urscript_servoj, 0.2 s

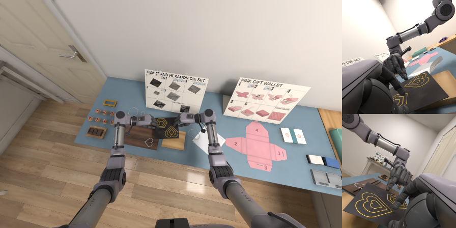R joints 15 1 81 71 -88 -74, 469 -58 77, -6 55 -83, 20 82 53, 10, tips 15 29 124, 22 64 125, 5 44 74, -11 40 66, -27 38 60. L joints 18 6 76 77 -93 -77, 464 90 78, -10 -57 -82, -14 82 -55, 8, tips 15 -30 124, 22 -63 126, 5 -43 74, -11 -40 66, -27 -37 59. Torso joints 621. Base. Head -3 66. Camera 219 -3 831, 41 -2 -91, -5 -100 0
servoj([0.2648, 0.0218, 1.4068, 1.2376, -1.5359, -1.2868]) # right
rq_move(229) # right
set_thumb([0.015, 0.029, 0.124]) # right
set_index([0.022, 0.064, 0.125]) # right
set_middle([0.005, 0.044, 0.074]) # right
set_ring([-0.011, 0.040, 0.066]) # right
set_little([-0.027, 0.038, 0.060]) # right
servoj([0.3077, 0.0991, 1.3287, 1.3411, -1.6161, -1.3440]) # left
rq_move(233) # left
set_thumb([0.015, -0.030, 0.124]) # left
set_index([0.022, -0.063, 0.126]) # left
set_middle([0.005, -0.043, 0.074]) # left
set_ring([-0.011, -0.040, 0.066]) # left
set_little([-0.027, -0.037, 0.059]) # left
set_torso([0.621])
set_base([0.000, 0.000, 0.0000])
set_head([-0.0519, 1.1499])

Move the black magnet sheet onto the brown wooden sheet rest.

servoj([0.1223, 0.0734, 1.5735, 1.2935, -1.5156, -1.2530]) # right
rq_move(236) # right
set_thumb([0.015, 0.032, 0.124]) # right
set_index([0.022, 0.063, 0.125]) # right
set_middle([0.005, 0.043, 0.075]) # right
set_ring([-0.011, 0.040, 0.067]) # right
servoj([0.2067, 0.0649, 1.4598, 1.3126, -1.6348, -1.3184]) # left
rq_move(238) # left
set_thumb([0.015, -0.032, 0.124]) # left
set_index([0.022, -0.064, 0.126]) # left
set_ring([-0.012, -0.040, 0.066]) # left
set_little([-0.027, -0.038, 0.059]) # left
set_head([-0.0539, 1.1500])
